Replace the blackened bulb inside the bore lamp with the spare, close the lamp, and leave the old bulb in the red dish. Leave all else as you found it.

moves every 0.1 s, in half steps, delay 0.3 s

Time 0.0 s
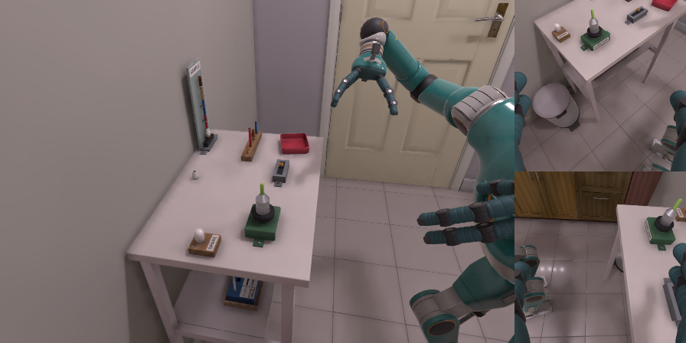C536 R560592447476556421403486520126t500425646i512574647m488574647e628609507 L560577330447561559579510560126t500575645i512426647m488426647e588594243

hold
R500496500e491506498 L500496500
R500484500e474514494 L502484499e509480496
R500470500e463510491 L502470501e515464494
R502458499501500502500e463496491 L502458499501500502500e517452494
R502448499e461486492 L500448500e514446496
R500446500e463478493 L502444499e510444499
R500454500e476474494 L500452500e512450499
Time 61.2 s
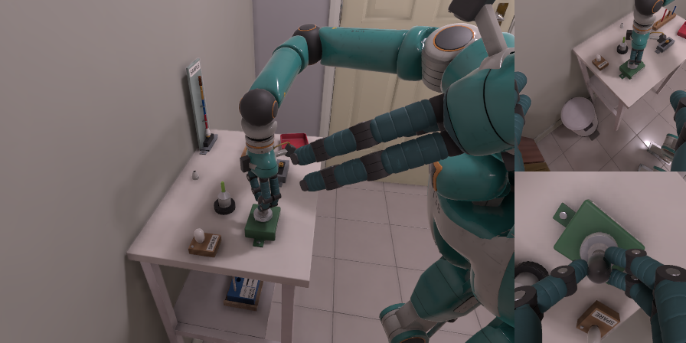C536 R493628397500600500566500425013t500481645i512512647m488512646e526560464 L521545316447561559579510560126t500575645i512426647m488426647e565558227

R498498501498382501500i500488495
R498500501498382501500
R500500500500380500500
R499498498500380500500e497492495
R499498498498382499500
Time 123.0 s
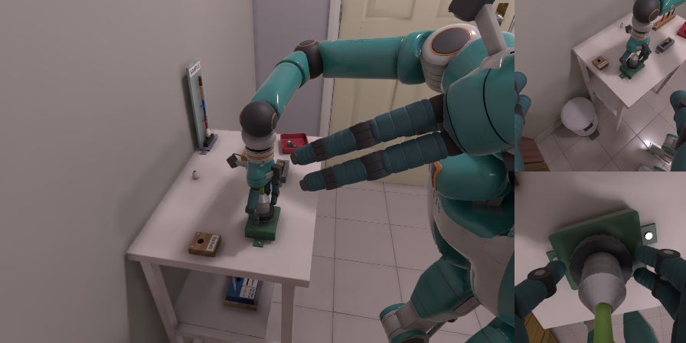C536 R493634397500600500522500598063t500459646i512539647m488540647e527568464 L521544316447561559579510560126t500575645i512426647m488426647e565558227

R500500500498382501500
R500500500500382500500
R500500500500382500500
R500500500499382498500
R501500502499382498500
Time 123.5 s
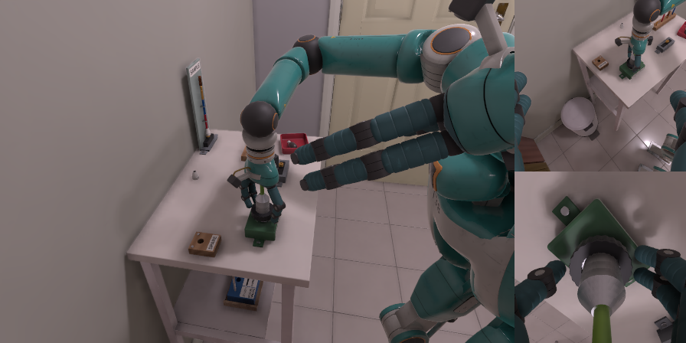C536 R493634397500600500422500562063t500459646i512539647m488540647e526566464 L521544316447561559579510560126t500575645i512426647m488426647e565558227

R500500500500382500500
R500500500498382501500
R500500500498382501500e498486499
R500500500500390500500t500504500i500496500m500496500
R500500500500432500500t500505500i500495500m500495500
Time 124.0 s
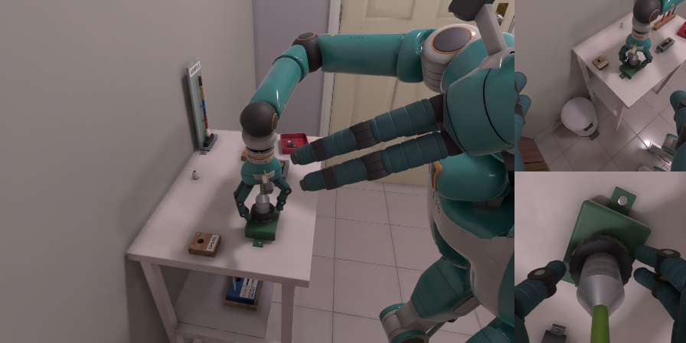C536 R493634397500600500406500467063t500459646i512539647m488540647e526564463 L521544316447561559579510560126t500575645i512426647m488426647e565558227

Rt500505500i500495500
Rt500505500i500495500m500495500
Rt500505500i500495500m500495500
R500500500500502500500t500501500i500495500m500495500
R500500500500510500500t500502499i500498499m500498499
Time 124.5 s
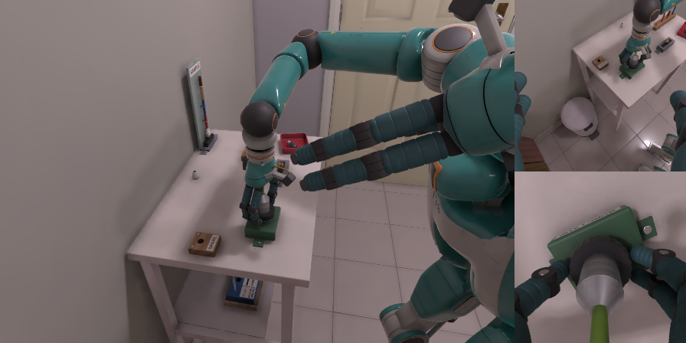C536 R493634397500600500444500417054t500464646i512534647m488535647e525562463 L521544316447561559579510560126t500575645i512426647m488426647e565558227

R500500500500552500500t500507499i500495499m500495499
R500500500502594499500t500513497i500492498m500492498
R500500500502614499500t500514497i500491498m500490498
R500500500500618500500i500490498
R500498500501620502500m500490498
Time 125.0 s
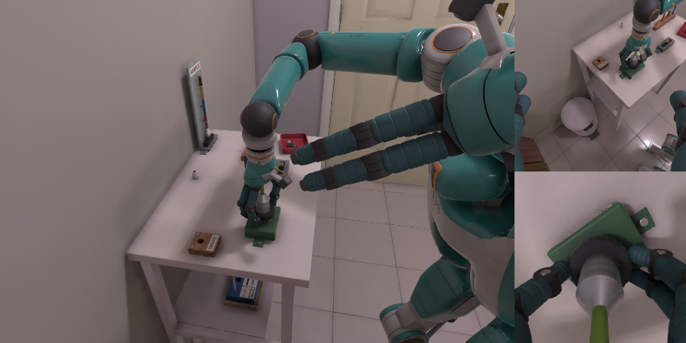C536 R493634397500600500423500436051t500465645i512533647m488533647e525563463 L521544316447561559579510560126t500575645i512426647m488426647e565558227

R500498500501620502500
R500500500500620500500e500502500
R500498500500620500500
R500498500502618499500
R500498500502618499500
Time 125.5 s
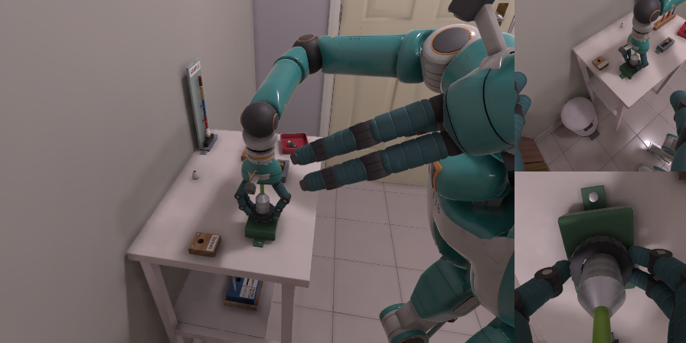C536 R493634397500600500414500550049t500466645i512532646m488533647e526565464 L521544316447561559579510560126t500575645i512426647m488426647e565558227

R500498500500620500500
R500498500500620500500
R500498500500620500500
R502498499502618501500
R502498499502618499500e502502499
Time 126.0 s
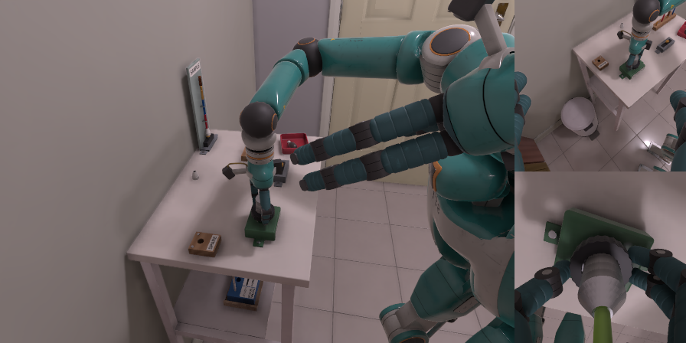C536 R493634397500600500497500600049t500466645i512532646m488533647e526567464 L521544316447561559579510560126t500575645i512426647m488426647e564558227

R502498499500620500500
R502498499500620500500
R502498499502618499500
R502498499502618499500
R502498499500620500500
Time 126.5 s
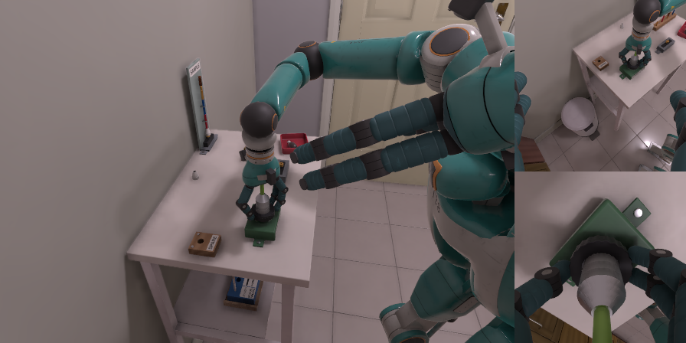C536 R493635397500600500589500546049t500466645i512532646m488532647e527569464 L521544316447561559579510560126t500575645i512426647m488426647e565557227

R501498498500620500500
R501498498500618500500e499506498
R499498498500618500500
R499498498500620500500
R499498498500620500500
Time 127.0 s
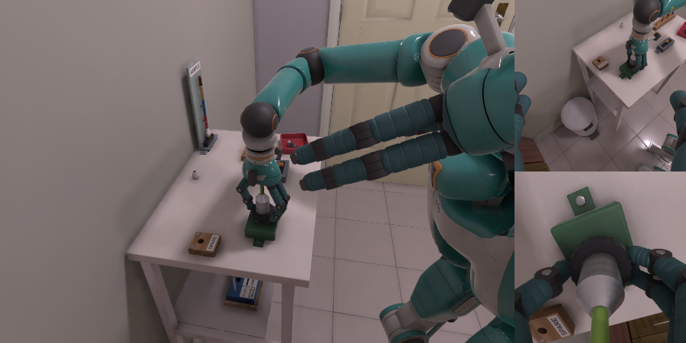C536 R493635398500600500580500440049t500466645i512532646m488532646e528573464 L521544316447561559579510560126t500575645i512426647m488426647e565558227

R499498498500610500500
R499498498500570500500
hold
hold
hold
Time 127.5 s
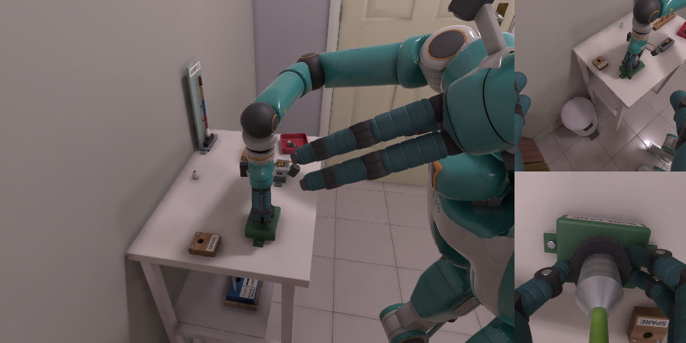C536 R493635398500600500485500401049t500466645i512532646m488532646e528577463 L521544316447561559579510560126t500575645i512426647m488426647e565558227

Rt500507499i500495499m500495499
Rt500501500i500499500m500499500
Rt500499500i500502500m500502500
R500498500500490500500t500498500i500503500m500503500
R500500500500448500500t500497500i500504500m500504500
R500500500500404500500t500496500i500506500m500506500
R500502500499386498500t500496500
R500500500499382498500t500498500m500503500
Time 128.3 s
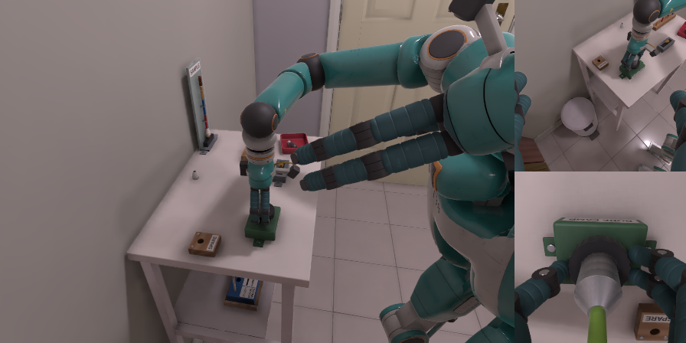C536 R493635397500600500500500400055t500462646i512534646m488535647e528576463 L521544316447561559579510560126t500575645i512426647m488426647e565558227

R501500502498382501500e497480503
R501500502498382501500
R500500500500382500500
R500500500500382500500
R500500500498382501500
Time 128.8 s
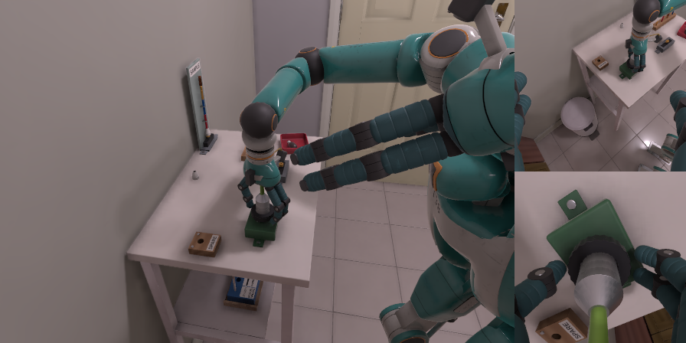C536 R493635398500600500583500445063t500459646i512539646m488539647e528573463 L521545316447561559579510560126t500575645i512426647m488426647e565558227

R500500500498380501500
R501500502500380500500
R501500502500382500500
R500500500500382500500
R499500498498382501500
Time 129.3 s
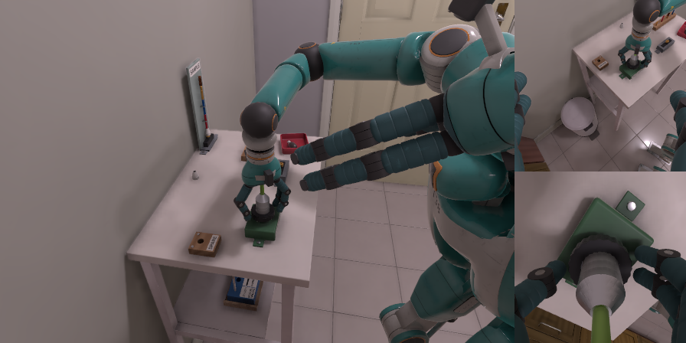C536 R493635397500600500586500552063t500459646i512539646m488539647e527570464 L521544316447561559579510560126t500575645i512426647m488426647e565558227

R500500500498382499500
R500500500500380500500e498484499
R500500500500380500500
R500498500498382501500
R501502502499382498500
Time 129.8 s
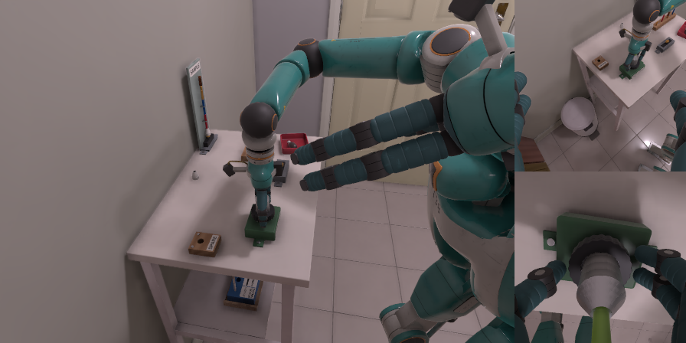C536 R493635398500600500480500598063t500459646i512539646m488539647e526567463 L521544316447561559579510560126t500575645i512426647m488426647e565558227

R500498500500382500500
R500498500498382501500
R500500500498382501500
R500500500500382500500
R500500500500380500500
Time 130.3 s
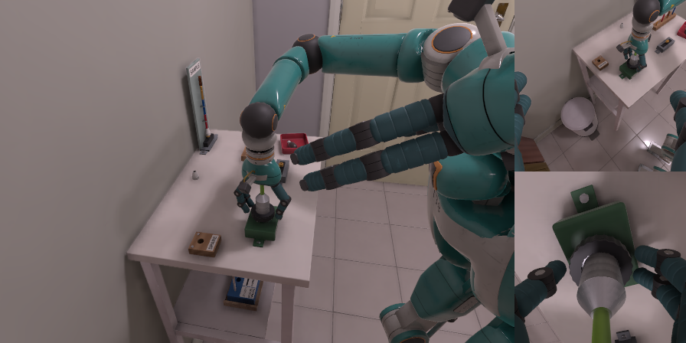C536 R493635397500600500406500535063t500459646i512539646m488539647e526565463 L521545316447561559579510560126t500575645i512426647m488426647e565558227

R500500500499380498500
R500500500499390498500t500504500i500496500m500496500
R500500500498432501500t500505500i500495500m500495500
Rt500505500i500495500m500495500
Rt500505500i500495500m500495500
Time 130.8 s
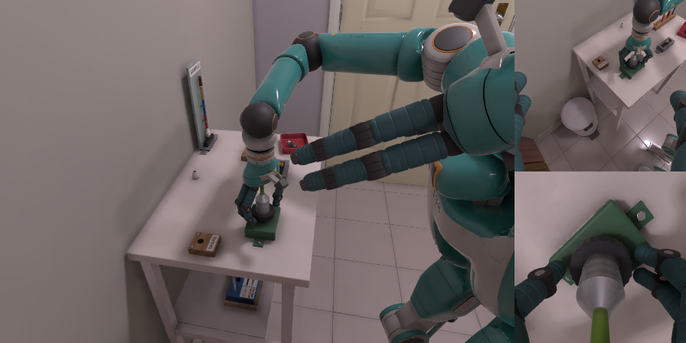C536 R493635397500600500434501425062t500460646i512539646m488538647e526564463 L521544316447561559579510560126t500575645i512426647m488426647e565558227

Rt500505500i500495500m500495500
Rt500502500i500495500m500499500
Rt500503500i500498500m500498500
R500500500502508499500t500508498i500495499m500494499
R500500500502550499500t500513497i500492498m500491498e498496499
R500500500500594500500i500491498m500490498
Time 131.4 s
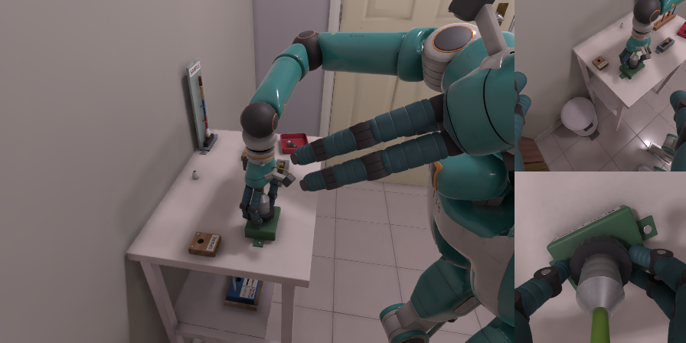C536 R493635397500600500442500419052t500465646i512533647m488534647e526563463 L521544316447561559579510560126t500575645i512426647m488426647e565558227

R500500500500614500500t500513497i500490498m500490498
R500500500502618499500
R500500500502620499500
R500500500500620500500m500490498
R501500502500618500500
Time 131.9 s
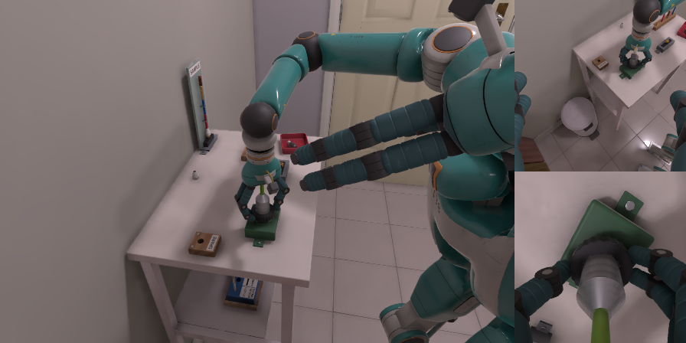C536 R493635397500600500401500486049t500466645i512533646m488533646e526564463 L521544316447561559579510560126t500575645i512426647m488426647e565558227

R501500502502618499500e500500500
R500500500502620499500
R500500500502620499500
R501500502502620499500
R501500502502620499500
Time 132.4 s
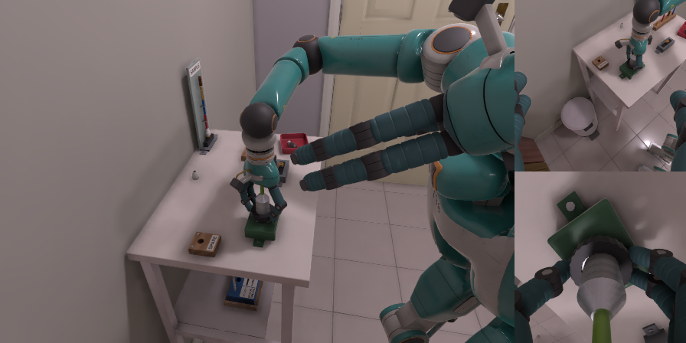C536 R493635397500600500444500583049t500466645i512532646m488533646e526566463 L521544316447561559579510560126t500575645i512426647m488426647e565558227

R501500502502618501500
R502498501502618501500
R502498499500620500500
R502500499500620500500e501504502
R502498499500618500500
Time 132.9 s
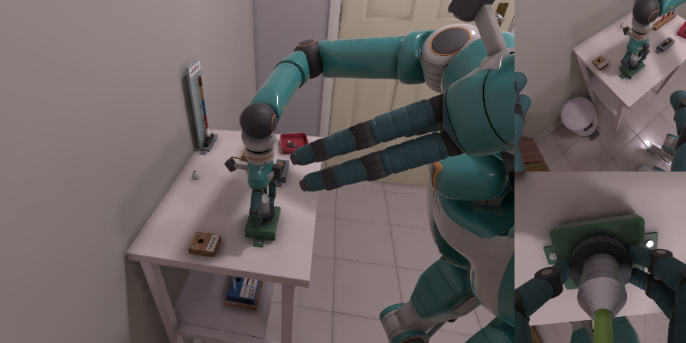C536 R493635397500600500551500586049t500466645i512532646m488532646e527569463 L521545316447561559579510560126t500575645i512426647m488426647e565558227

R502498499502618499500
R502498499502620499500
R502498499500620500500
R501498498500618500500
R501498498500618500500
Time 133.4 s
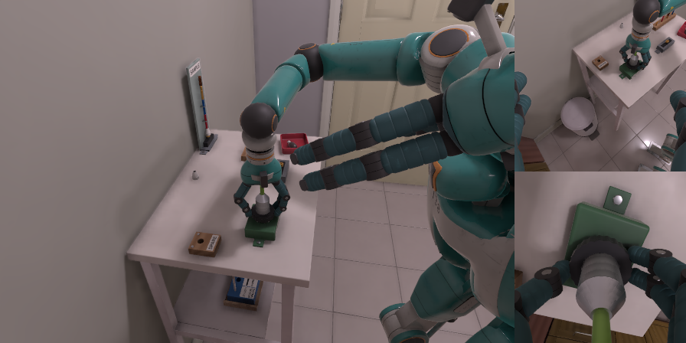C536 R493635398500600500600500491049t500466645i512532646m488532646e527572464 L521544316447561559579510560126t500575645i512426647m488426647e565558227

R499498498500620500500
R500500500500460500500
hold
hold
hold
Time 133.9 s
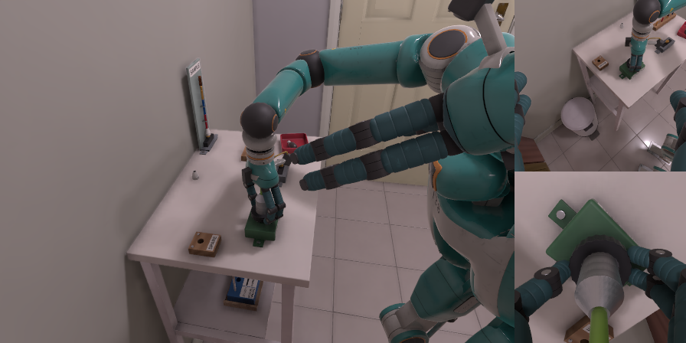C536 R493635397500600500556500417049t500466645i512532646m488532646e528575463 L521544316447561559579510560126t500575645i512426647m488426647e565558227

hold
R500500500500520500500t500516496i500489498m500490498
R500500500500542500500t500521494i500486497m500486497
R500500500500550500500
R500500500500548500500i500485497m500485497
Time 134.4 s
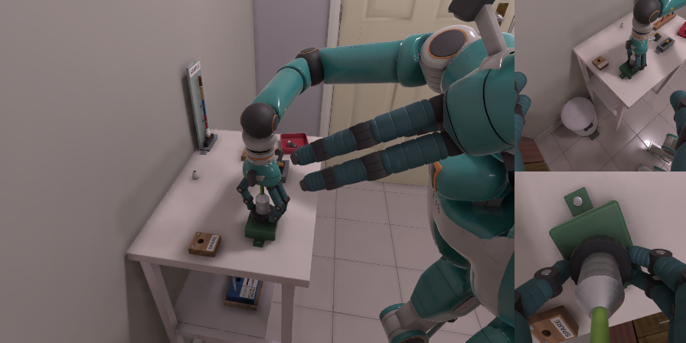C536 R493635398500600500580500440049t500466645i512532646m488532646e528574464 L521545316447561559579510560126t500575645i512426647m488426647e565558227

R500500500500530500500t500521495
hold
hold
Rt500516496i500489498m500489498
Rt500505499i500496499m500496499
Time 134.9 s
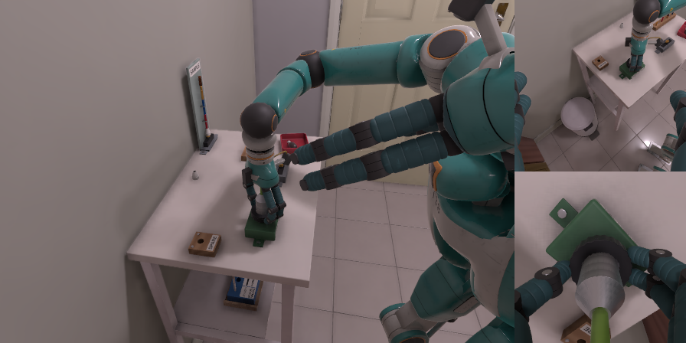C536 R493635398500600500559500419048t500466645i512532646m488532646e528575464 L521544316447561559579510560126t500575645i512426647m488426647e565558227

Rt500499500i500501500m500501500
R500498500t500498500i500502500m500502500
R500486500500498500500t500497500i500503500m500503500
R500472500500494500500t500496500i500504500m500504500
R500452500500490500500t500489500i500512500m500512500
R500434500500484500500t500489500i500512500m500512500
R498412501500478500500i500510500
R498400501499472502500
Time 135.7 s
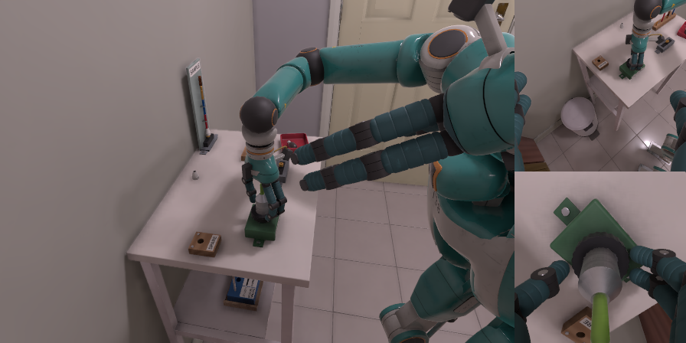C536 R493631398500600500561500421057t500462645i512536646m488536646e528573464 L521544316447561559579510560126t500575645i512426647m488426647e565558227

R503406505481468515500
R509426512462466530500
R513450517454468539500e607452600
R513470517454472539500
R509480512462480535500
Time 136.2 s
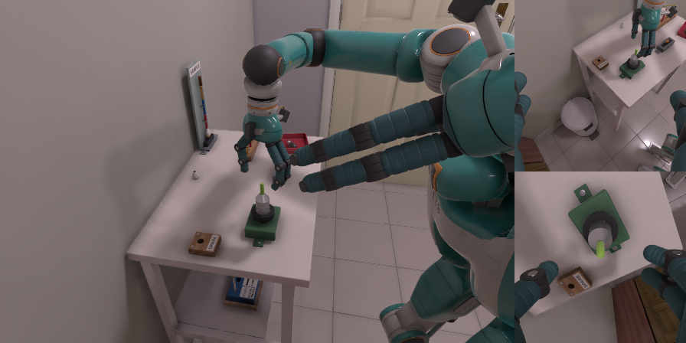C536 R493607398492599489579500438078t500452645i512547646m488547646e529562468 L521545316447561559579510560126t500575645i512426647m488426647e565558227

R506484507470486528500
R503490503484492517500
hold
R500500500498500501500
hold
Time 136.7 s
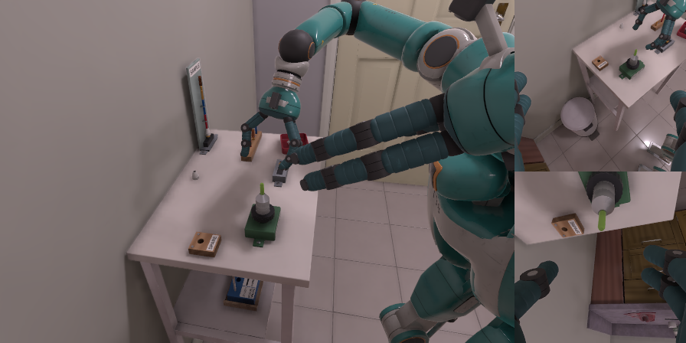C536 R495599401467582454589511455078t500452645i512547646m488547646e558546488 L521544316447561559579510560126t500575645i512426647m488426647e565558227

hold
hold
hold
R500502500
R500502500
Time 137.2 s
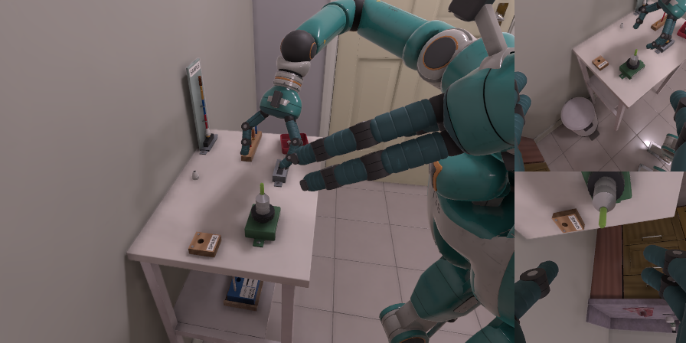C536 R495599401467582453589511455078t500452645i512547646m488547646e559546488 L521544316447561559579510560126t500575645i512426647m488426647e565558227

R500502500
hold
hold
hold
hold
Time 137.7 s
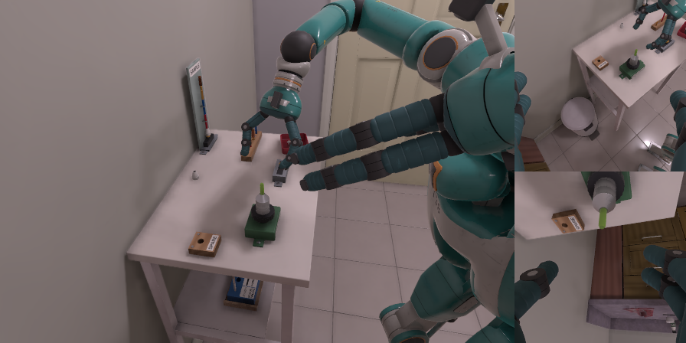C536 R495599401467582453589511455078t500452645i512547646m488547646e559546488 L521544316447561559579510560126t500575645i512426647m488426647e565558227

done
